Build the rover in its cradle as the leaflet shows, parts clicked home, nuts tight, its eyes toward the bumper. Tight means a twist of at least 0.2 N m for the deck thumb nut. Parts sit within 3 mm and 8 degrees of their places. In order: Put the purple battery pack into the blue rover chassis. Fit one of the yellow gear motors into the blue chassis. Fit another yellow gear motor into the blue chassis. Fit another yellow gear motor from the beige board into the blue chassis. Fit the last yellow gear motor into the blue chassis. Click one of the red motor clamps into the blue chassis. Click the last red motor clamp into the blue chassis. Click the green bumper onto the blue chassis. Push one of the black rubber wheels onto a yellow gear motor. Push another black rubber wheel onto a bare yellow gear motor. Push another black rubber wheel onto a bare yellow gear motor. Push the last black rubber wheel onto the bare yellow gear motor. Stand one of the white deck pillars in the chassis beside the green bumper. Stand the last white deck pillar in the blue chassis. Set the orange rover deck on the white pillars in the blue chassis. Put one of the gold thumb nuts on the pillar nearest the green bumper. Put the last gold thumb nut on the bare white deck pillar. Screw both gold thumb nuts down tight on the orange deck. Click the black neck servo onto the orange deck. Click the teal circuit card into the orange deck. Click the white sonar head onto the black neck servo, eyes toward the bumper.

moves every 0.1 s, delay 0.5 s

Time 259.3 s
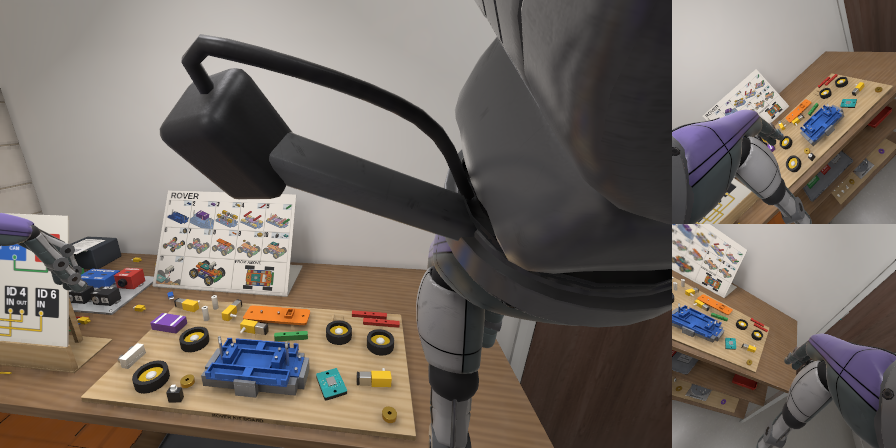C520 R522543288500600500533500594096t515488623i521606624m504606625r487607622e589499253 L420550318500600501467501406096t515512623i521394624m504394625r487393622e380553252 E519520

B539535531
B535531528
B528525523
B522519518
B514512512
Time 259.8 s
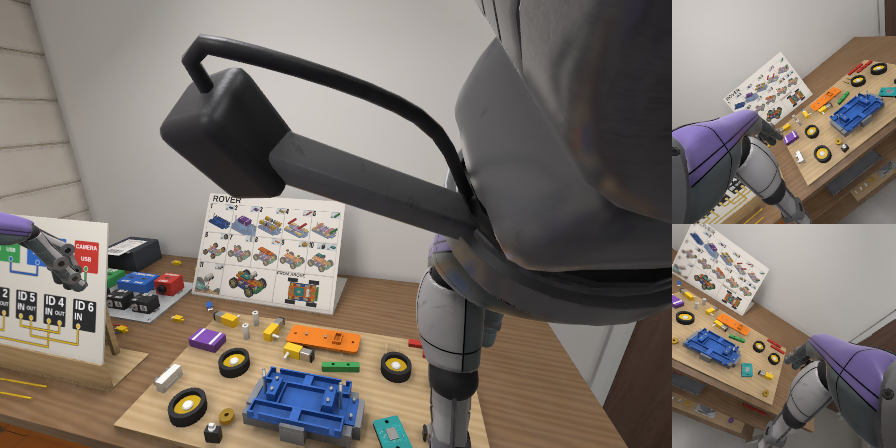C520 R522543288500600500533500594096t515488623i521606624m504606625r487607622e588498255 L420551318500600500467500406096t515512623i521394624m504394625r487393622e380553252 E519520

hold
hold
hold
hold
hold
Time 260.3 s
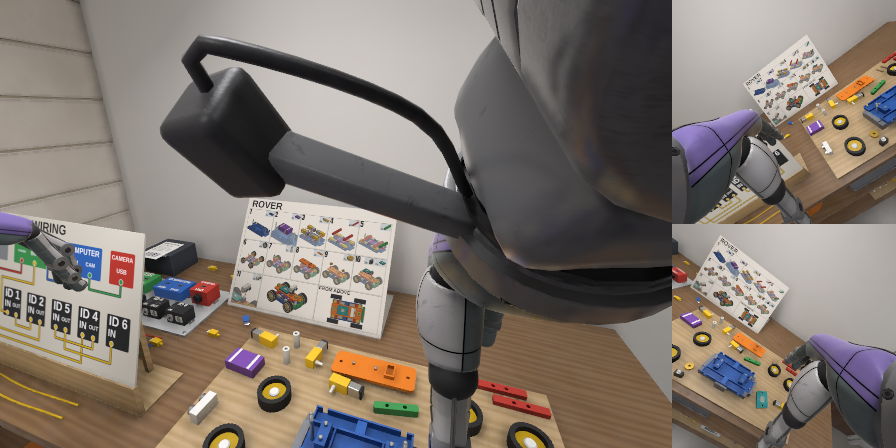C521 R522543288500600500533500594096t515488623i521606624m504606625r487607622e589498254 L420551318500600500467500406096t515512623i521394624m504394625r487393622e380553251 E519520

hold
hold
hold
hold
L500502502
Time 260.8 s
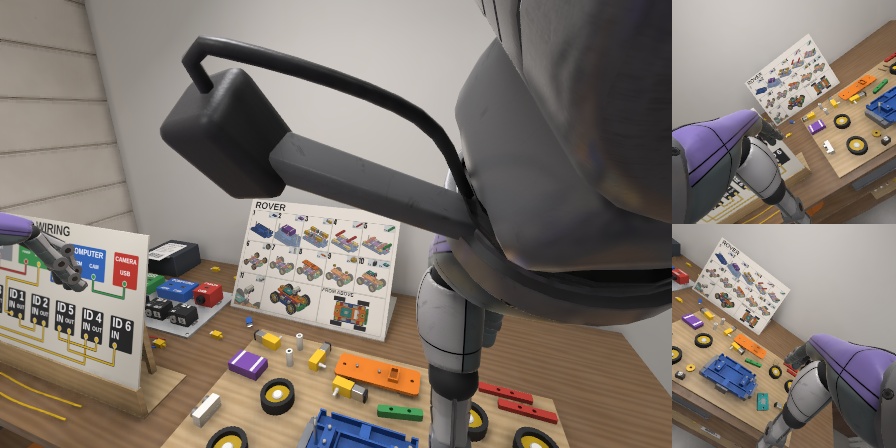C521 R522543288500600500533500594096t515488623i521606624m504606625r487607622e588498255 L420551318500600500467500406096t515512623i521394624m504394625r487393622e380553252 E519520

L500504503500499499500
L501507505e501503501
L502509508499498499500e502505505
L502512511499498498500e503508507
L503515513499498498500e503510506
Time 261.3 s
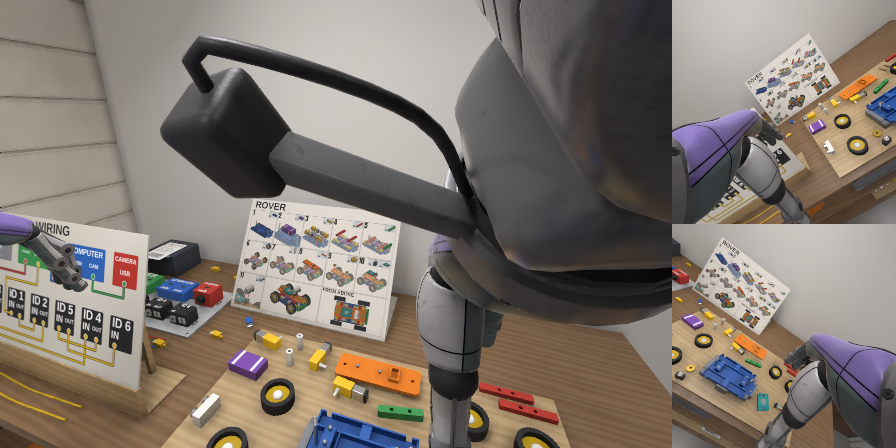C521 R522543288500600500533500594096t515488623i521606624m504606625r487607622e588498255 L420551318500600500467500406096t515512623i521394624m504394625r487393622e380553252 E519520

L505518515499497498500e504510508
L507519516499497498500e504510508
L509522517499498497500e505512509
L511523518499498498500e506511511
L513523519500498498500e506512510
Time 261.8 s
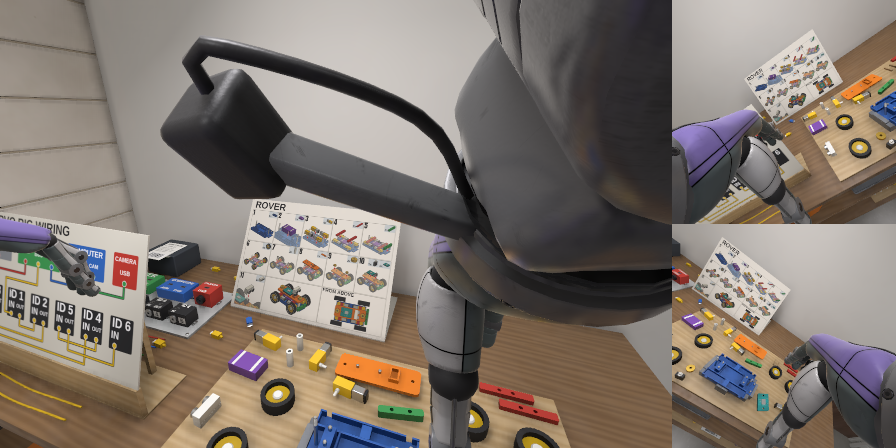C521 R522543288500600500533500594096t515488623i521606624m504606625r487607622e588498255 L421556323503600499470500405096t515512623i521394624m504394625r487393622e381556254 E519520

L516524519500499499500e508512513
L518525519e509513514
L520524519500500500500e509511515
L521523518e509510515
L522522517501501500500e509510514
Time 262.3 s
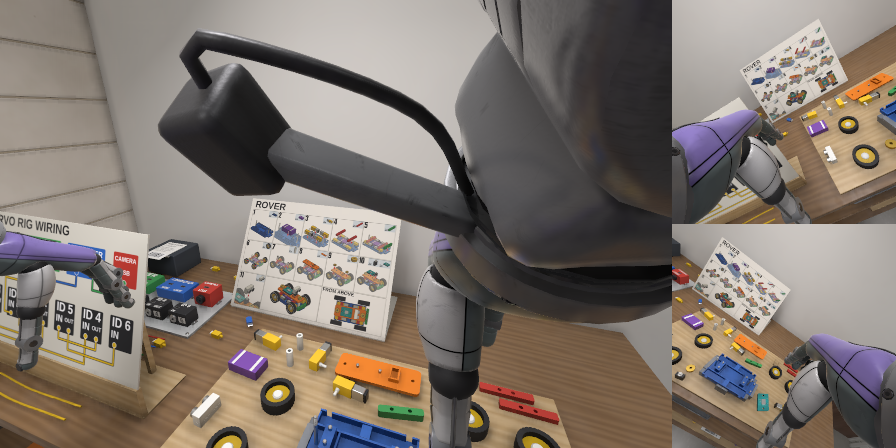C521 R522543288500600500533500594096t515488623i521606624m504606625r487607622e588498255 L426567332507600497474498403096t515512623i521394624m504394625r487393622e383561259 E519520

L523520515501502501500e510508515
L523519514501502502500e510505516
L522516512502502502500e509505514
L520515511502502502500e508504512
L518512509502502502500e507503510
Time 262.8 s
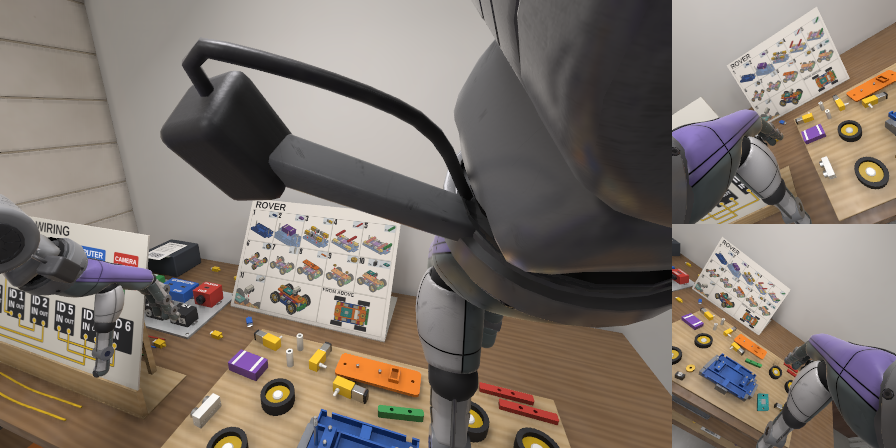C521 R522543288500600500533500594096t515488623i521606624m504606625r487607622e588498255 L436580342507600496474498404096t515512623i521394624m504394625r487393622e388566267 E519520

L516510508502502502500e506501509
L513508506501502501500e505501508
L510506505501502501500e504500506
L507504503501501501500e502500504
L504502502e501499502
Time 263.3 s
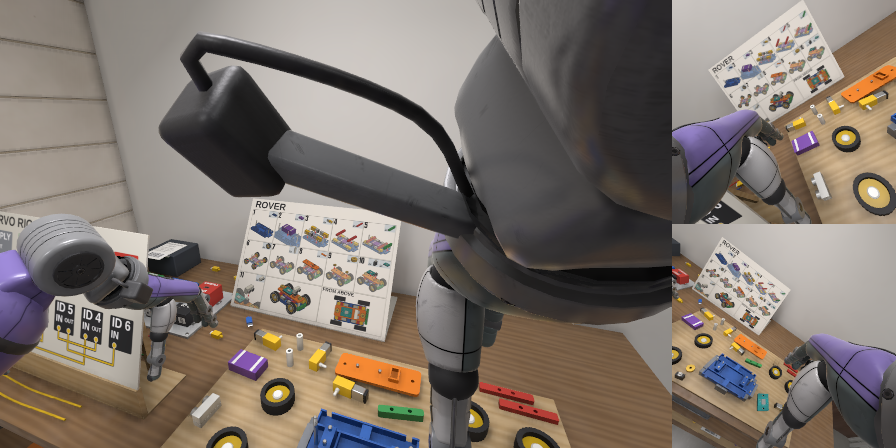C521 R522543288500600500533500594096t515488623i521606624m504606625r487607622e588498255 L447588348502600498470499405096t515512623i521394624m504394625r487393622e392568274 E519520

hold
L500500500
hold
hold
hold
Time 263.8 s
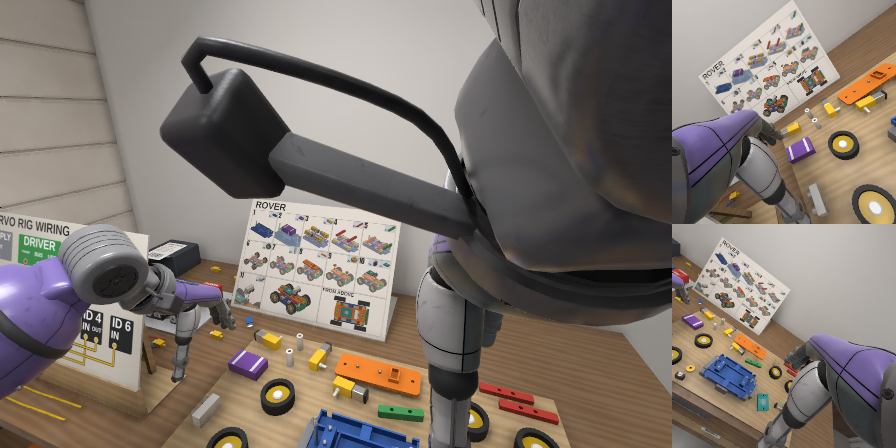C521 R522543288500600500533500594096t515488623i521606624m504606625r487607622e588498255 L452591350500600499468500405096t515512623i521394624m504394625r487393622e394568277 E519520

R499501499499500501500
R497505497497501504500
R494510495494503509500e505504499
R490515492490505514500e507505498
R486517488487508519500e509508498
R482518484483511523500e512511498
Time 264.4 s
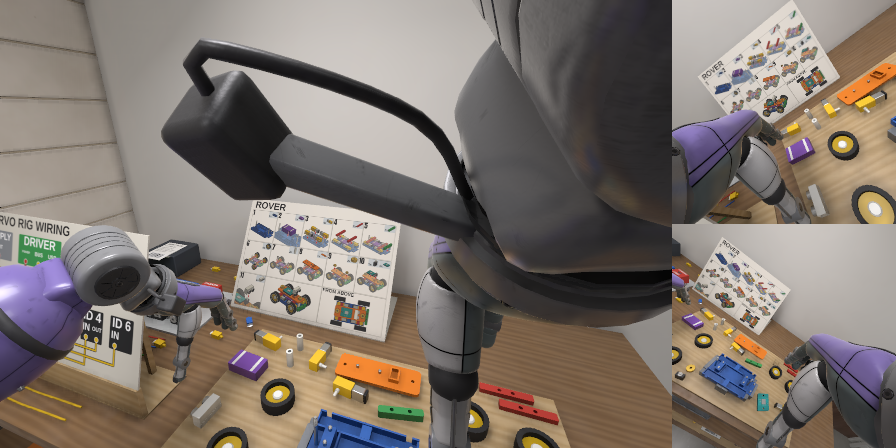C521 R521544287500600500533501594096t515488623i521606624m504606625r487607622e588499255 L452591350500600500468500405096t515512623i521394624m504394625r487393622e394568277 E519520

R478517481479515528500e514513497
R474513479475519532500e516515496
R472507480471524534500e517518496
R470499483466529536500e518519494
R471490489461533537500e518520493
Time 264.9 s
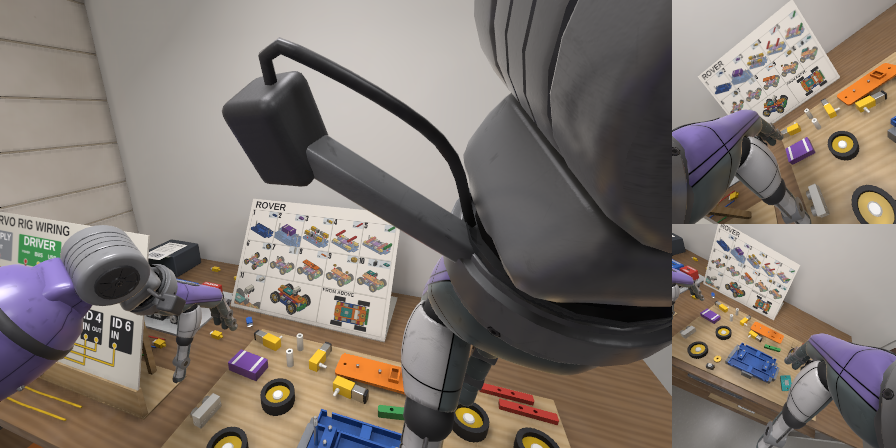C521 R514551282472594482539528587096t515488623i521606624m504606625r487607622e592502254 L452591350500600500468500405096t515512623i521394624m504394625r487393622e394568277 E519520

R474482498456538538500e519521491
R481476511453542537500e519522490
R489474525448546537500e520524488
R501477539445547537500e520524486
R515485550443547536500e519526485
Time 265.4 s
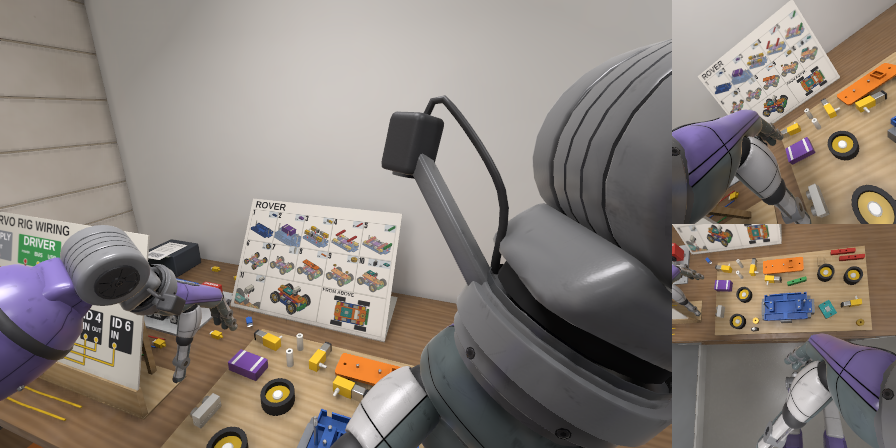C521 R497551272414542471532588535096t515488623i521606624m504606625r487607622e601511252 L452591350500600500468500405096t515512623i521394624m504394625r487393622e394568277 E519520

R528496557442548535500e519524483
R540510560441547534500e515523484
R550524557443546533500
R557538549446545531500
R561549538449544529500
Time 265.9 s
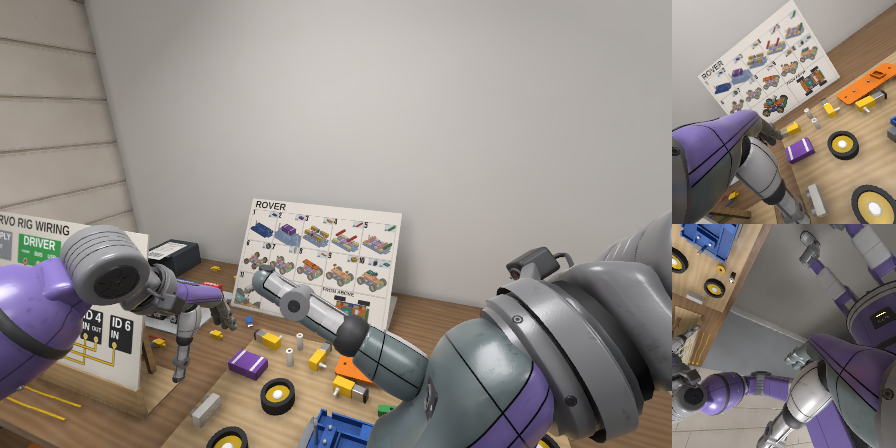C521 R494537289411483543461577449096t515488623i521606624m504606625r487607622e610522246 L452591350500600500468500405096t515512623i521394624m504394625r487393622e394568277 E519520

R561555525454542526500
R559558514458540523500e507512484
R552556503463536520500
R546552496468532517500
R538547490473528513500
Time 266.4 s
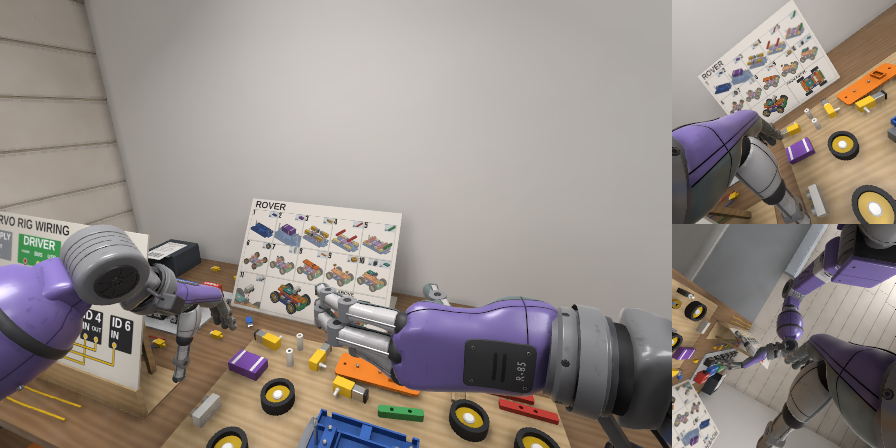C521 R522552318475525594403486478096t515488623i521606624m504606625r487607622e618533237 L452591350500600500468500405096t515512623i521394624m504394625r487393622e394568277 E519520

R529536489479522509500
R521527489485517507500e502500495
R514517492490511504500e501499497
R506507496495505502500
R502501499
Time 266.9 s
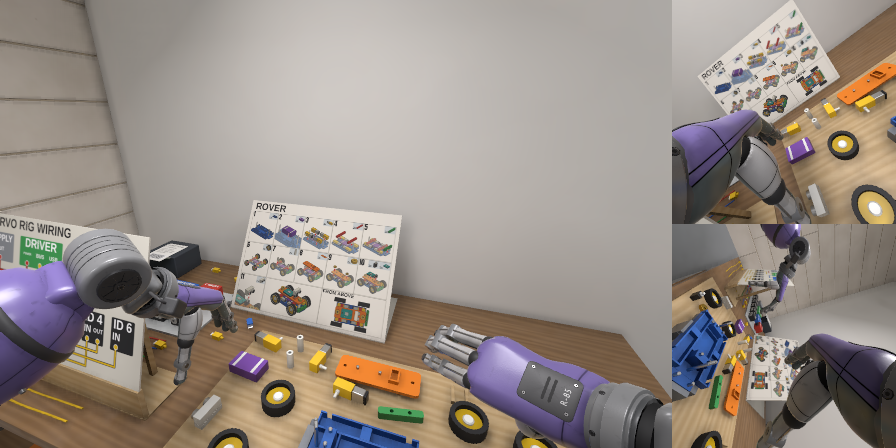C521 R549584319509576564424464554096t515488623i521606624m504606625r487607622e621540229 L452592350500600499468500405096t515512623i521394624m504394625r487393622e394569277 E519520

hold
hold
hold
E495509
E479532
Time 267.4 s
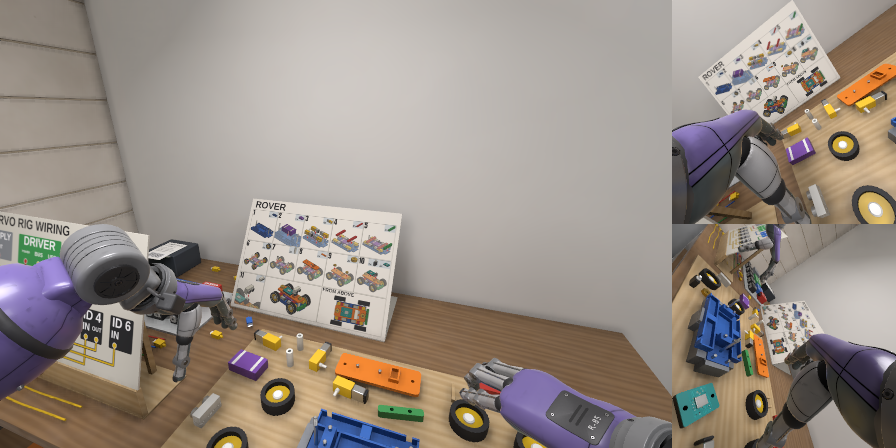C520 R556591314513586549438469572096t515488623i521606624m504606625r487607622e622540227 L452591350500600500468500405096t515512623i521394624m504394625r487393622e394568277 E519520

E459564
E442592
E435602
E443590
E463559
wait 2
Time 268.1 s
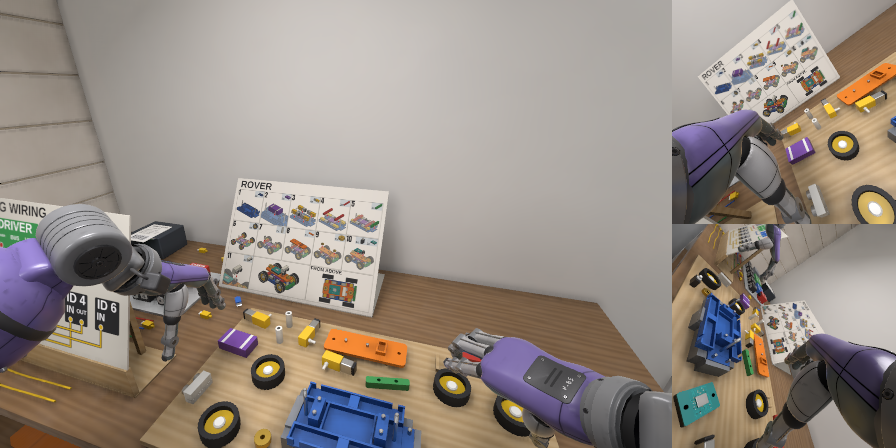C529 R547588319508586550431469565096t515488623i521606624m504606625r487607622e621537239 L440587345500600500477500403096t515512623i521394624m504394625r487393622e390565267 E514529

hold
hold
hold
hold
hold
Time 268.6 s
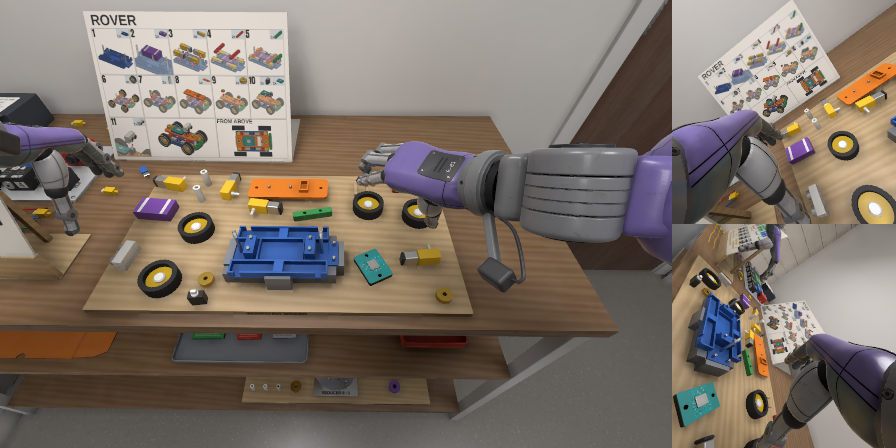C550 R525579329496586550417469547096t515488623i521606624m504606625r487607622e615528269 L415579329500600500501500400096t515512623i521394624m504394625r487393622e384557242 E500550

Li499500500m500507500r500502500
Li497500500m500533494r500520501
Li495500500m501556473r501552487
Li495500500m502552457r502563458
Lm502529460r502543447
Lm501509477r502516459
Lm501503491r501502485
Lm500500494r500500494
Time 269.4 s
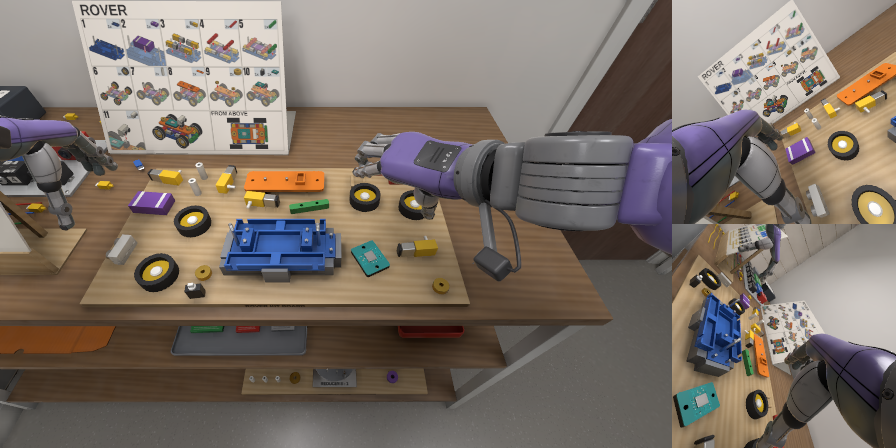C551 R524579330496586550417469547096t515488623i521606624m504606625r487607622e615528269 L414579329500600500501500400086t515512623i518394624m504427618r488416622e384557241 E500550

hold
hold
Rm500499500
Ri498500500m500488501r500493501
Ri496500500m500457488r500467498
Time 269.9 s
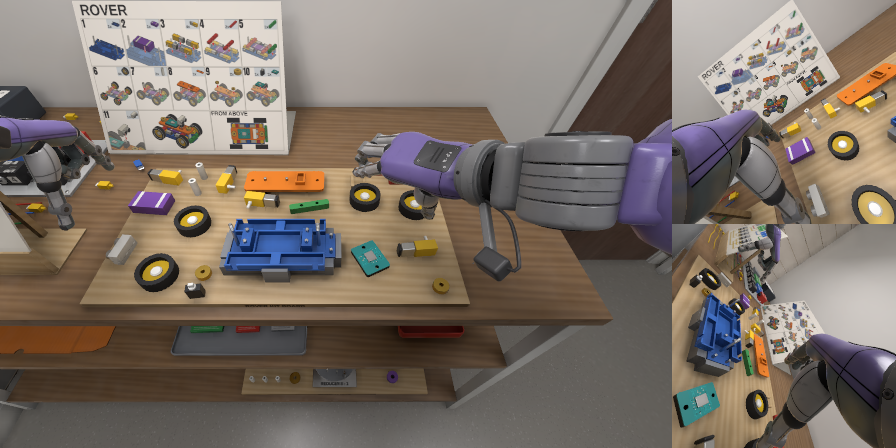C551 R524579330496586550417469547096t515488623i521606624m504606625r487607622e615528269 L414579329500600500501500400072t515512623i515395624m506457577r490461569e384557241 E500550

Ri495500500m502442464r502438474
Ri496500500m502455454r502444453
Rm502479465r504469450
Rr502492472
Rm500498493
Rm500500495r500500495
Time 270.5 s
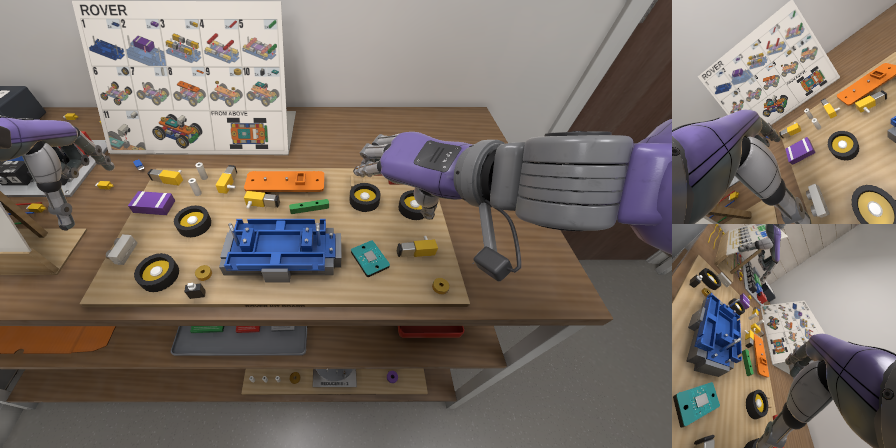C551 R524579330496586550417469547082t515488623i517606624m504564613r486571618e615528269 L414579329500600500501500400072t515512623i515395624m506456574r490460566e384557241 E500550

hold
hold
hold
hold
hold
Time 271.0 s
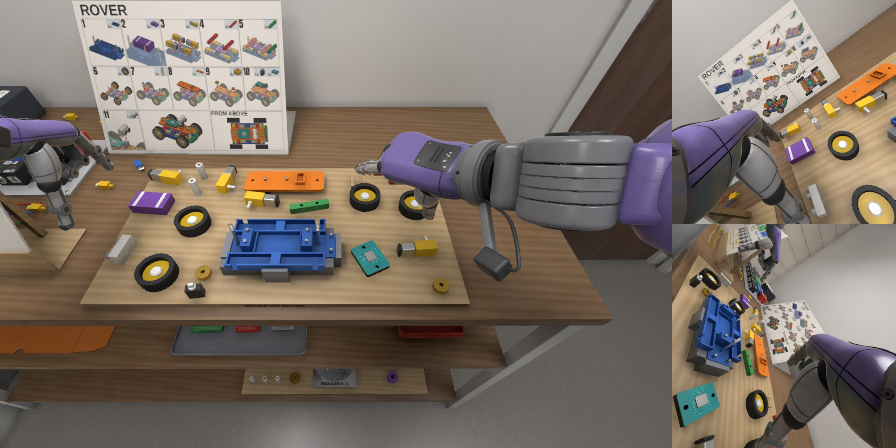C551 R524579330496586550417469547072t515488623i515605624m506544577r490539571e615528269 L414579329500600500501500400072t515512623i515395624m506456574r490460566e384557241 E500550

R501499500499495496500t500502501i500493502 L500497504500501500500t500498501i500508502
R503497499498489493500t500507502i500487502 L500495509t500493502i500513502
R505496500497485491500t500512501i500484501 L500496514500502500500t500488501i500516501
R506496499496484491500t500513501i500488500 L500501517t500487501i500512500
R506497500495484491500t500510500i500490500e494470501 L500508518501502501500t500490500i500511500
R506499500496483492500i499488500e493478502 L500513517501502501500i500505500
R505501500496482493500t500503498i500489500e495490503 L500516516500502500500t500497498i500505500
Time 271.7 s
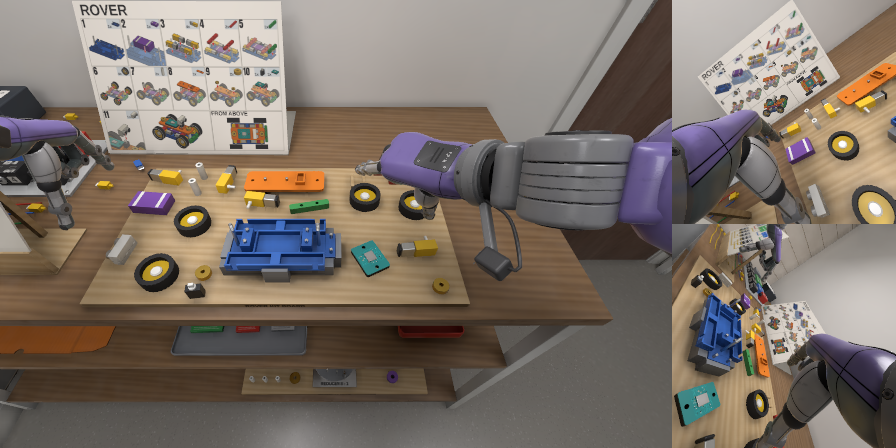C550 R525579330497587550414472543069t515489623i515602625m506544574r490540566e615525269 L414578330500600500500500400069t515512623i515399625m506456574r490460566e385557243 E500550

R504503500496482493500t500508499i500489499e498507505 L501517515500502500500t500492499i500504500
R503505500495481494500t500511500i500494500 L500518515501502500500t500493500i500501500
R504507499495481495500t500512500i500495500 L500519515501502500500t501490500i501512499m500500499r500500499
R503507499496481495500t500511500i500496500 L500519515500502500500t500499500i500501500m500501500r501500500
R503507499496481495500t500510500i500496500 L501517515500502500500t500498500i500503500
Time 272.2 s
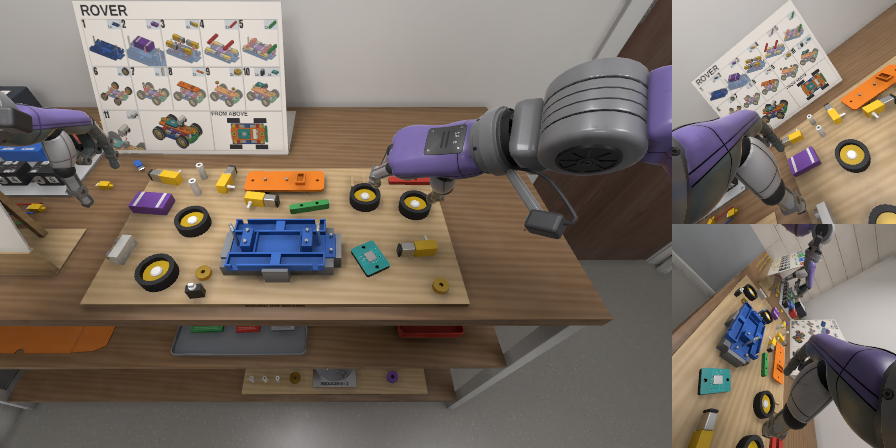C550 R528578329497590543402488517043t515504625i515580626m506544574r490540566e613513269 L414582339500600500497500400045t515496625i515417626m506456574r490460566e389561250 E500550

R503507500496481495500t500503500i500493499r500500499 L500515515501502500500t499499500i499495500m500500501r500500501
R504507500496481496500t501516497i502480495m500500498r500500497 L500514514t500498500
R504507500496481495500t500502500i499500500m501500500r499500500 L500512511500501501500
R504507500496482495500t501511498i501493498m500500499r500500499e486503515 L500511508500501501500
R503507500496481495500t499495501i498511502m500500501r500500502e484502516 L500510505
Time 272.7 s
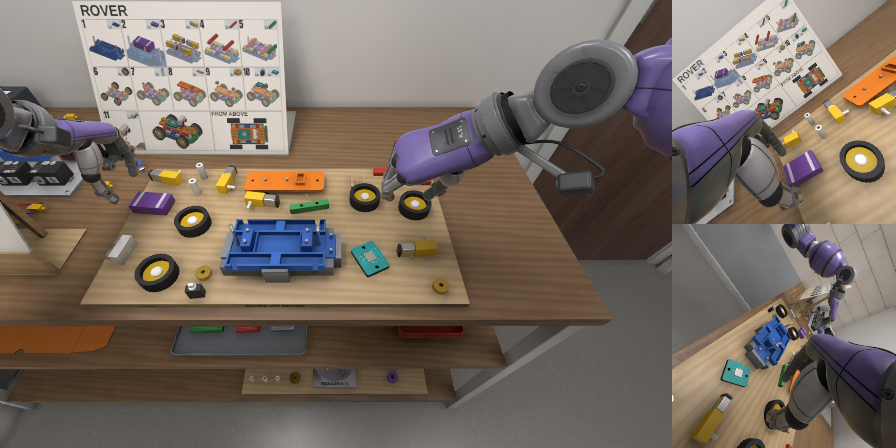C550 R529581329493594534401499484024t515519624i515571625m506544574r490540566e611520274 L414591347500600500493500400032t515487624i516424625m506456574r490460566e393566255 E500550

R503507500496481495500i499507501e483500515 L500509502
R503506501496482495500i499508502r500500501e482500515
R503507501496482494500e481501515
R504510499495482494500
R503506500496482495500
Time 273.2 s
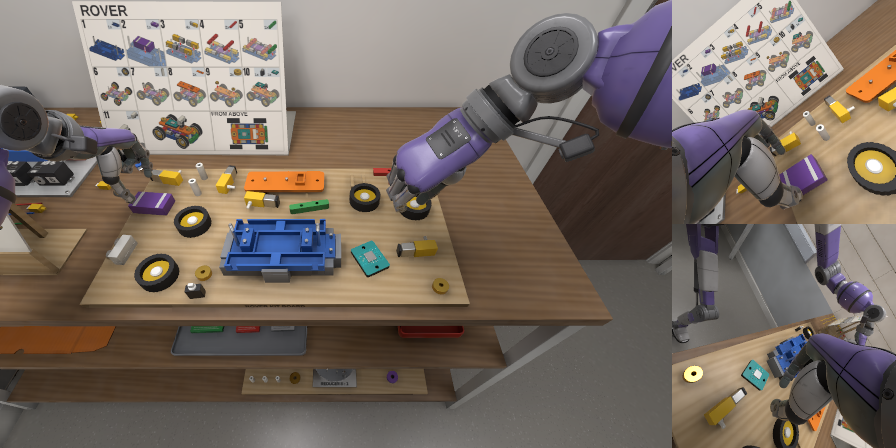C550 R531584328491596525412504452008t516530623i516561624m506544573r490540565e604523281 L414598352499600500491500400033t515486624i515420625m506456575r490460566e396568258 E500550

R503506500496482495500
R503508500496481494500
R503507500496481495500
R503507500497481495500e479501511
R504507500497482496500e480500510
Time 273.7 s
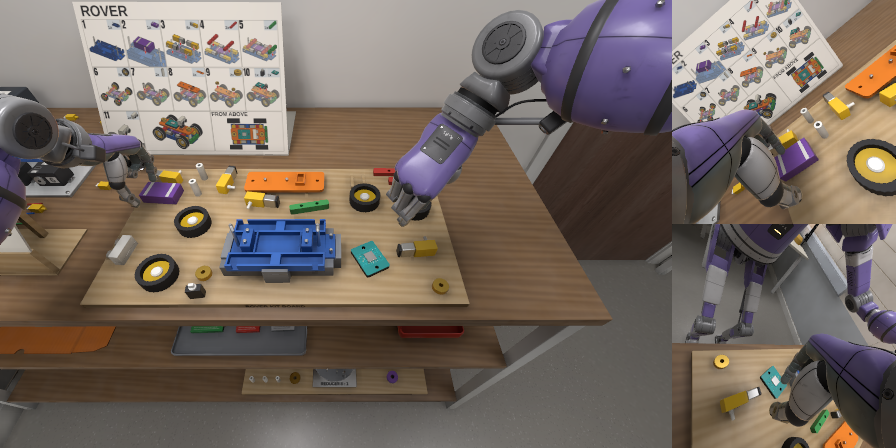C551 R533589328493599515431506428017t515524624i515569626m506544574r490540566e597524287 L414600353499600500491500400033t515486624i515420625m506456575r490460566e397569258 E500550

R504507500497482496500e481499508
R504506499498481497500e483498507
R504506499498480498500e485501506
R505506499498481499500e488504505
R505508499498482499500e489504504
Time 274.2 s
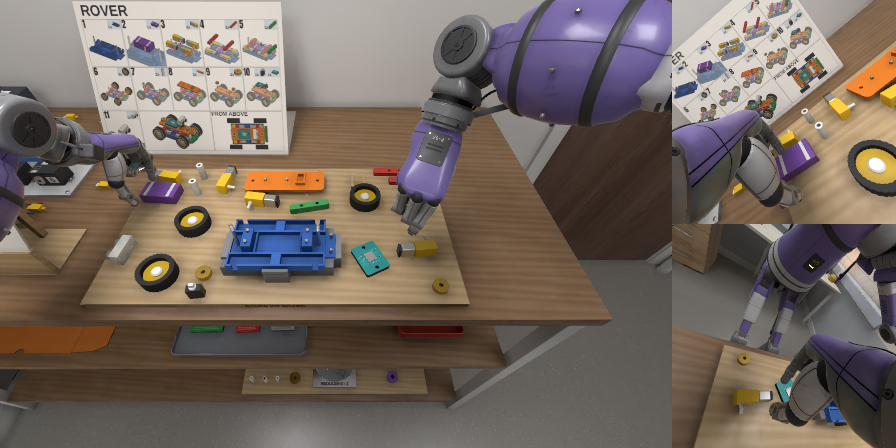C551 R535592327497600507461505408017t515524624i515569626m506544574r490540566e586526294 L414600353499600500491500400033t515486624i515420625m506456575r490460566e397569258 E500550

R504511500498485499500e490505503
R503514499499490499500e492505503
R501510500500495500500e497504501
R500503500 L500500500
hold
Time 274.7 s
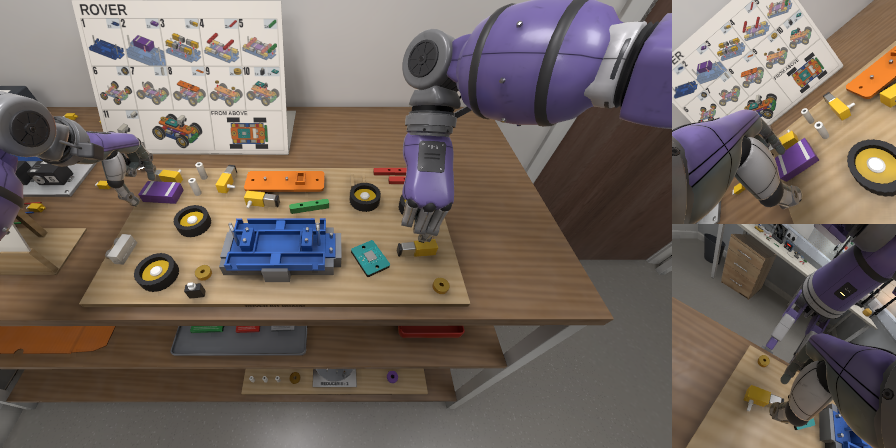C551 R537595327500600502494502400017t515524624i515569626m506544574r490540566e578527297 L414599353499600500491500400033t515486624i515420625m506456575r490460566e397568258 E500550

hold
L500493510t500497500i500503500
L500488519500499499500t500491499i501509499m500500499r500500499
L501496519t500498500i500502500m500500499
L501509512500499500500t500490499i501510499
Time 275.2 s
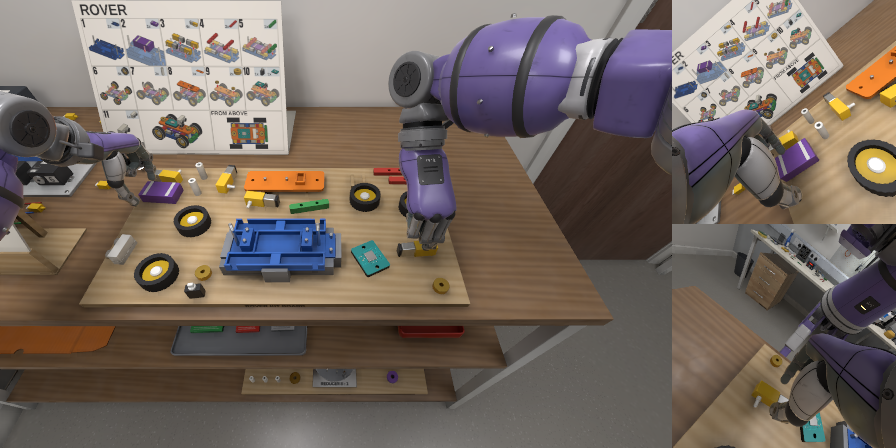C551 R538600327500600501510501401017t515524624i515569626m506544574r490540566e575529298 L414599353499600500491500400033t515486624i515420625m506456575r490460566e397568258 E500550

L500510505t500503501i500497501m500500501
Lt500503500m500500501r500500501
hold
hold
L502504500
